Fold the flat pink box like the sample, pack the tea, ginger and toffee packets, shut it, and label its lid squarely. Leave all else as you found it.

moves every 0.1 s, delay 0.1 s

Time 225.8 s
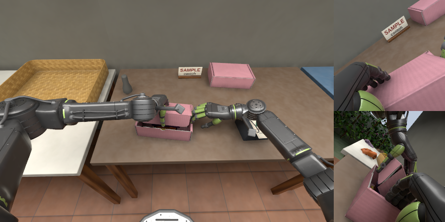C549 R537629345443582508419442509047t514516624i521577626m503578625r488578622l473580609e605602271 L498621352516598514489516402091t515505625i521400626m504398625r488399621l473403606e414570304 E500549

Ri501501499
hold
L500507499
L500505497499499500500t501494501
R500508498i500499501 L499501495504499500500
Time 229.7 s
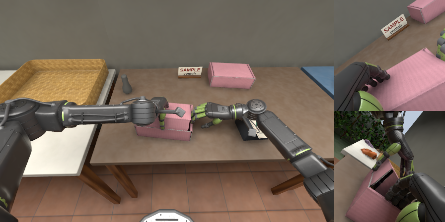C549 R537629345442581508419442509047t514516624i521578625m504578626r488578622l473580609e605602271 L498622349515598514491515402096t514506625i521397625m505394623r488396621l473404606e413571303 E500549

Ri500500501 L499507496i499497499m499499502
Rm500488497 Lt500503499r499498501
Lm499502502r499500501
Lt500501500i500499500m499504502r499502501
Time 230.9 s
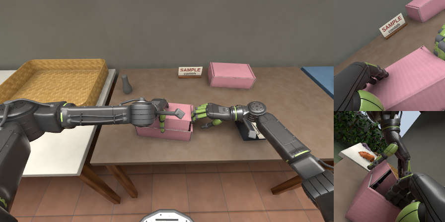C549 R537629345439579509422438509047t514516624i521578625m504578625r488578622l473580609e604603270 L498622347515598512489514402096t515512623i521393623m504388624r487391620l473399604e413571302 E500549

Li500502501m499513502r500506502
Lm500514502
Rm500486497 Li500503501m500515502r500507502
Lm500516503
Ri500500501 Li501503501m500517503r500507502
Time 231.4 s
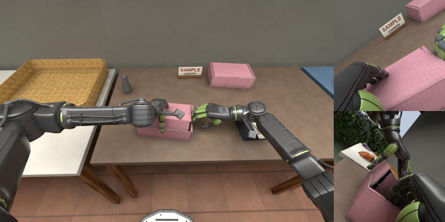C549 R537629344439579509422438509047t514516624i521578625m504579625r488578622l473580609e604603270 L498623347515598513489514402096t515512623i521394624m504389624r487392621l473398604e413571302 E500549

Lm500517503r500507502
Rm500485496 Lm500518502
Ri500499500 Li500503500
Li500503501m500519502r501507502
Li500504501
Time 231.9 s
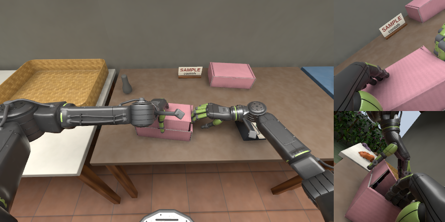C549 R537629344439579509422438509047t514516624i521578626m504578625r488578622l473580609e604603270 L498623347515598513489514402096t515512623i521395624m504391624r487393621l473398604e413571302 E500549

Li500505502m500519503
Li500506501
Li499506501m500519502r500505502
Ri499499499m500485496 Li499506501m500519502
Li499508502m500519502r500504501
Li499509503m500519502
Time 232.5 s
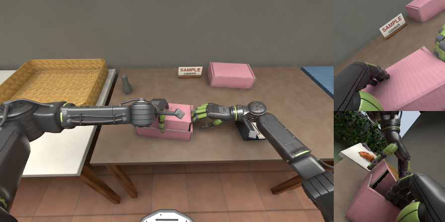C549 R537629344439579509422438509047t514516624i521577625m504578625r488578622l473580609e604603269 L498622347515598513489515402096t515512623i521398625m504393625r487395622l473398604e413571302 E500549

Li499510503m500519502r500503501
Ri501501501 Li499509502m500519502
Lr500502500
Li500508501
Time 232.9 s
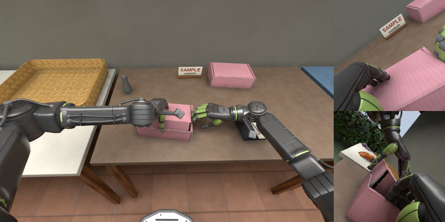C549 R537629344439579509422438509047t514516624i521578626m504578625r488578622l473580609e604603269 L498622347516598513489515402096t515512623i521400626m504394626r487395623l473398603e413571302 E500549

Li500507501r501501500
hold
Lr501500500
Li499508502
Li499509502m500518501r500499500
hold
Lr499499500
Rm500484495
hold
Lr500499500
hold
hold
Li500509502
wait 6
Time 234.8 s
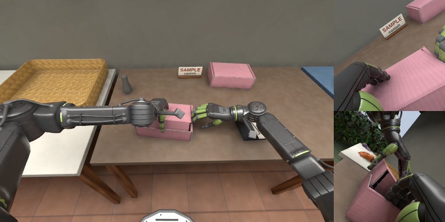C549 R537629344439578509422438509047t514516624i521578626m504578625r488578622l473580609e604603269 L498622347516598513489515402096t515512623i521400626m504394625r487393622l472397603e413571302 E500549

hold
hold
hold
hold
hold
Rm500484495 Lm500517501
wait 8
Rm500483495
hold
hold
hold
R501503498 L500510494
R502500498 L500510496
R506496498 L500508497i499507501
R509488497499500499500m500504502 L500501499497500501500i500491498m500504500e502496502
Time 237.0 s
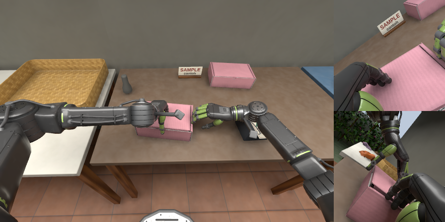C549 R538628344440580508421440510039t514516624i521578626m504562621r488578622l473580609e606602269 L498624347515598510489512401090t515512623i521409628m504406626r487393622l472397603e413572302 E500549

R511485496m500514504 L500501498i500487497m500500501e502495502
R511486495m500514504 Li501488497m500497500
R506491496 Lm500495500
Rm500504501 Lm501493500
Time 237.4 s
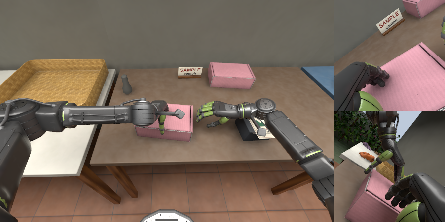C549 R542624342440580508421440510046t514516624i521578626m504576625r488578622l473580609e609600267 L498625347514599509489510401096t515512623i521395624m504405626r487393622l472397603e413571302 E500549

R499499500 Lm501492500
Rm500501500 Lm500492500
Lm500493499
Lm500494499
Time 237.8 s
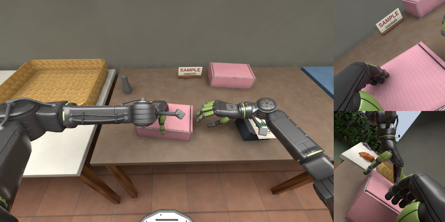C549 R542624342440580507421440510047t514516624i521578626m504578625r488578622l473580609e609600267 L498625346514599508489510401096t515512623i521395624m505395626r487393622l472397603e413571302 E500549

Lm500496499
R498498498 Lm499499500
Lm499501500
R499499499
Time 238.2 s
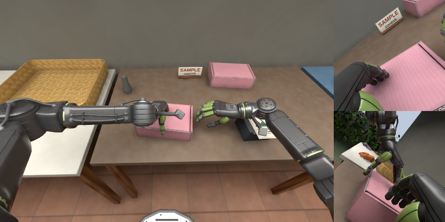C549 R542624342440580507421440510047t514516624i521578626m504578625r488578622l473580609e609600267 L498626346514599508489509401096t515512623i521395624m504393625r487393622l472397603e413571302 E500549

Lm500501500
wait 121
R512493485t501507500i500492500m500493500r500493500l500494500 L496482500t500487501i500510501m500507500r500507500l500506503
R525488470t501505500i500497500m500499500r500494500 L492467500500501500500t500483501i500516501m500512500r500512500l500510505
R531487465t501517497i499491498m500495499r500494500l500494500e529484467 L489466500500505500500t500484501i500514501m500512500l500510505
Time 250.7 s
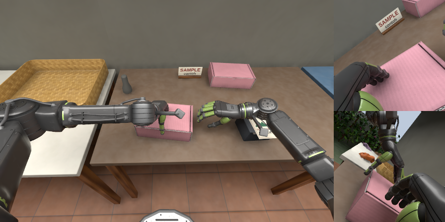C549 R546622338441580508421440510040t515519624i521574626m504575626r488575622l473577609e614598260 L497621346515599508489510401091t515505624i521401625m504397625r488397622l473401605e412568302 E500549

R529488468501502501500t500504500i500493500m500495500r500495500l500496500 L488476501500510500500t500486500i500512500m500512500r500510499l500512503
R526491474501505502500t500502500i500495500m500495500r500495500l500496500 L486486504500514500500t500487500i500512500m500512500r500511500l500511502
R523494481502508502500t500499501i500498500m500496500l500496500 L485493505500516500500t500488500i500511500m500512500r500511500l500513500
R521497487503512503500t500508498i500496499m500498499 L485495506500517500500t500489500i500512500m500512500r500512500l500511500
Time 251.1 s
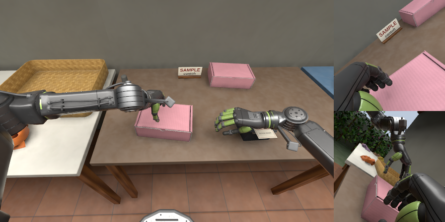C549 R558618326440579512422438513028t515526624i521567625m504570625r488568622l473571609e624591246 L492612348515599505473509404056t515487624i521418625m504414625r488412622l473416610e403562298 E500549

R519499490504515504500t502521494i500489497m500495498 L485495505500518501500t500491500i500510500m500512500r500512500l500509500
R518501491505516505500t500503500i500499500m500499500 L485495504500518501500t500499500i500505500m500511500r500512500
R518501492505516505500t501506498i500496499m500496499e497507463 L485494504500518500500t500499500i500503500m500505500r500505500
R518501492504517504500t499487504i500507502m500501502e490516462 L485495505500518500500t500501500m500499500r500505500
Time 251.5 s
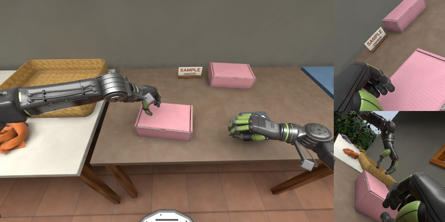C549 R567618323440573531431432526012t516537622i521562624m504567624r488567622l473569609e626589230 L486610350515599501448509415036t515479624i521429625m504428625r488427622l473427609e397558294 E500549

R518501493504517504500i500505501m500501501e485519462 L485495505500517501500t501492499i500506499m500500499
R518500493505517504500 L486495505500517501500t500497500i500501500m500502500
R518501493505516504500 L486495505500518500500t500493499i500504499m500503500
R518501493505516504500t500499500 L485495505500518500500t499502501i500498501
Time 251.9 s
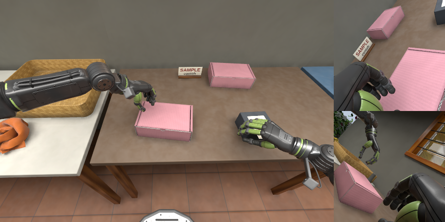C549 R576618321446567551444426537025t515527625i521567625m504567625r488567622l473569609e619597214 L480608353514599496428508432029t515475624i521432625m504429625r488430622l473427609e395557293 E500549

R517500493505517504500 L485495504500518501500i500498500
R517500493505517504500 L486495504500518501500e504503503
R517501493505516505500 L486494504500518500500t500501500e506503505
R518501493505516505500e466522479 L486494505500518500500e507502506
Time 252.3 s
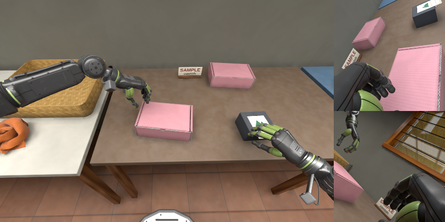C549 R585619319457559568459420544025t515527625i521567625m504567625r488567622l473569609e608604202 L474606355513599492412508453031t515476625i521431625m504430625r488430622l473427609e396559294 E500549

R517501493505517504500e464521481 L486496504500518501500
R517500493505517504500e465517484 L486494505501518501500
R517500493504516504500 L486495505500518501500
R518500494505516504500 L487495504500518501500
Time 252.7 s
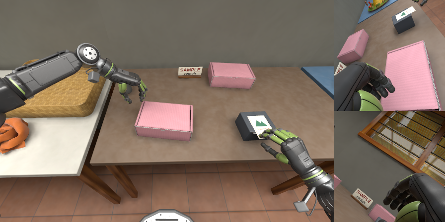C549 R594619316472551581477414546025t515527625i521567625m504567625r488567622l473569609e593611195 L468603357510599490403508479031t515476624i521430625m504430625r488430622l473427609e401559298 E500549

R518501494505517504500 L487495504500518501500
R517501494505517505500 L486494505500518500500
R516500495505516504500 L487495504500517500500
R509500497503510502500 L492496502500510501500
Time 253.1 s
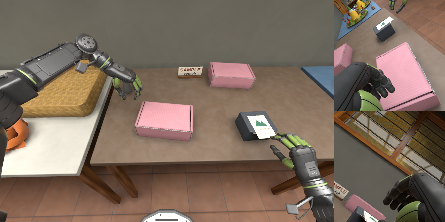C549 R602620314490544589494410543025t515527625i521567625m504567625r488567622l473569609e577618193 L462602359507599487400508506031t515476624i521430625m504430625r488430622l473427609e409558302 E500549

R503499498
hold
L500499499500500500500
hold
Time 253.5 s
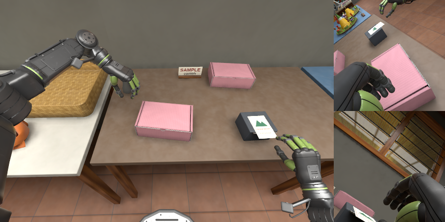C549 R604620313495542590498409542025t515527625i521567625m504567625r488567622l473569609e575618193 L461601359505599487401507512031t515476624i521430625m504430625r488430622l473427609e410558303 E500549

hold
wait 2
L500499498
hold
L500499499
